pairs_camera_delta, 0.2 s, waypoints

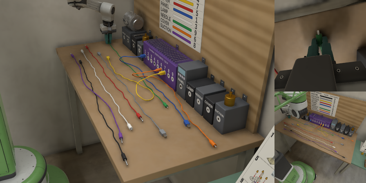R -191 -329 2070, -5 78 62, 93 -19 31, 12. Base. Camera 1553, -2 -88 -48

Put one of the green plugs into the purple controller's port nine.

position x=+1 y=-5 z=-4 grip=-12 | base forward=+0 left=+0 turn_left=+0.0
